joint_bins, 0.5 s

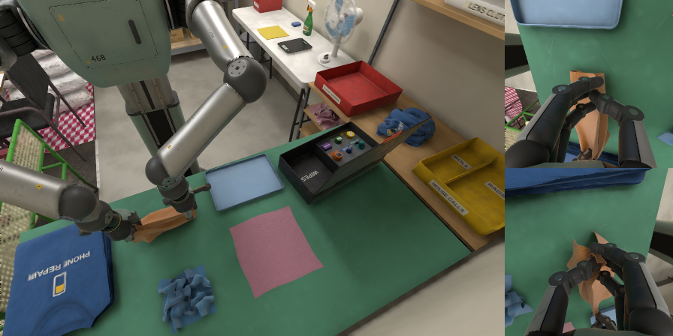R joints 86 25 -119 91 -64 8 -25, 456 -152 81, -23 0 -97, -97 0 23, 0, tips 0 7 140, 23 10 143, 0 24 147, -23 5 145. L joints 83 11 -116 87 -66 8 -14, 434 39 82, -24 0 -97, 97 0 -24, 0, tips 0 9 139, 23 12 141, 0 -6 146, -23 8 143. Torso joints 837. Base. Camera 863 120 820, -55 21 -81, 36 93 0

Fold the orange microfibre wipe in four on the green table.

116 99 118 60 120 171 93 0 128 128 128 128 128 128 128 128 128 128 128 128 118 102 115 59 120 173 87 0 128 128 128 128 128 128 128 128 128 128 128 128 128 128 128 128
